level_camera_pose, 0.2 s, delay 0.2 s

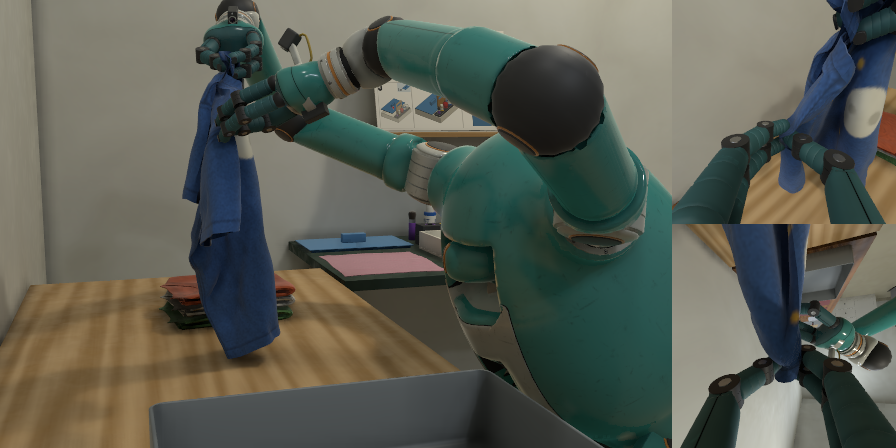R -150 -73 1063, 6 39 -92, 100 0 7, 0, tips 0 -9 145, 12 6 147, -12 6 147. L -139 13 975, -88 41 24, 37 28 89, 0, tips 0 6 146, 12 -2 147, -12 -4 148. Base. Camera 357, 0 14 99, 100 0 0
R463482516506539408600500507000t500500500i500500500m500500500 L465503494412541524537528589000t500500500i500500500m500500500 B500500500

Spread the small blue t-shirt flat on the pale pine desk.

R462483516501537407600500501000t500533478i500472483m500474485 L464498489413544522543546577000t500465476i500527483m500530483
